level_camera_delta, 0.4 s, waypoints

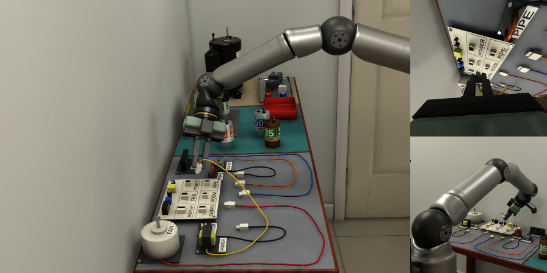R -67 609 1187, -20 77 -60, 95 32 8, 13. Camera 700, -3 41 91, 100 8 0

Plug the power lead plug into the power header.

R470530531479515488487
